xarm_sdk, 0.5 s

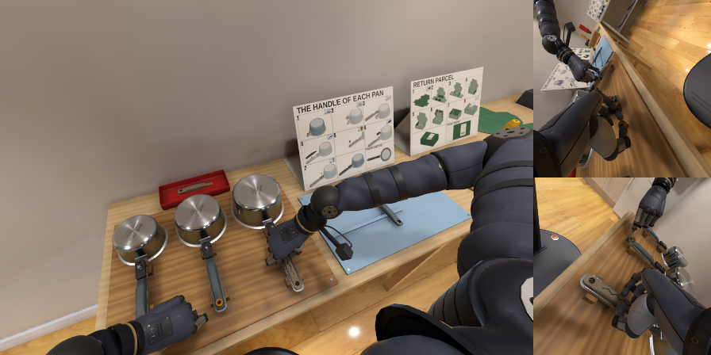R 347 -177 819, 7 -6 -100, 1 100 -6, 10, tips 18 29 107, 18 63 109, 7 45 63, -10 43 56, -22 41 51. L 295 88 821, 31 -6 -95, 1 100 -6, 5, tips 17 -32 107, 18 -60 108, 7 -45 63, -10 -43 56, -22 -42 51. Base. Head -23 46. Camera 124 -31 1403, 64 -27 -72, -39 -92 0
right.set_servo_cartesian([346.7, -177.0, 819.1, -176.4, 3.9, 179.5])
right.set_gripper_position(85)
right.move_thumb(17.7, 29.3, 107.3)
right.move_index(17.6, 62.5, 109.0)
right.move_middle(6.7, 45.1, 62.6)
right.move_ring(-9.9, 42.7, 55.8)
right.move_little(-21.8, 41.5, 51.0)
left.set_servo_cartesian([295.4, 88.3, 821.3, -176.2, 17.9, -179.7])
left.set_gripper_position(43)
left.move_thumb(16.7, -32.2, 107.0)
left.move_index(18.1, -59.5, 108.5)
left.move_middle(6.6, -44.7, 62.8)
left.move_ring(-10.0, -42.9, 56.0)
left.move_little(-21.7, -42.0, 51.0)
base.move(0.0, 0.0, 0.0)
head.move(-22.9, 45.8)

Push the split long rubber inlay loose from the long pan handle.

right.set_servo_cartesian([347.2, -176.2, 821.2, -176.4, 3.9, 179.5])
right.set_gripper_position(0)
right.move_thumb(19.8, 50.8, 95.1)
right.move_index(22.7, 41.3, 94.9)
right.move_middle(6.7, 45.1, 62.5)
right.move_ring(-10.0, 42.9, 55.4)
right.move_little(-21.4, 41.5, 51.0)
left.set_gripper_position(0)
left.move_thumb(16.8, -37.1, 104.1)
left.move_index(19.2, -53.4, 105.4)
left.move_middle(6.6, -44.7, 62.7)
left.move_ring(-10.3, -42.5, 56.3)
left.move_little(-21.3, -41.7, 51.2)
head.move(-23.0, 45.7)
